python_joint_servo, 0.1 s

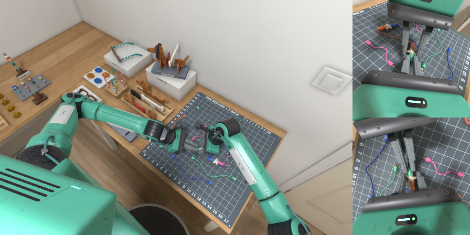R joints 58 20 -67 95 -101 88 -52, 525 28 828, -20 33 -92, 86 50 0, 30. L joints 49 50 -78 123 -140 33 22, 508 54 830, 42 -71 -56, -86 -51 1, 9. Torso joints 591. Base. Camera 183 -135 1637, 41 37 -83, 63 -77 -3
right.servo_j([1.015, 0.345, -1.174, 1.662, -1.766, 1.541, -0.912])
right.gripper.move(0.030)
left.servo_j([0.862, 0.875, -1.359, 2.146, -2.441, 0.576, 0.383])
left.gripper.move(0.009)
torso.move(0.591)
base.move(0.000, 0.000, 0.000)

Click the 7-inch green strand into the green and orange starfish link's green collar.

right.servo_j([1.006, 0.339, -1.169, 1.663, -1.755, 1.529, -0.915])
right.gripper.move(0.000)
left.servo_j([0.865, 0.859, -1.362, 2.131, -2.440, 0.564, 0.376])
left.gripper.move(0.000)
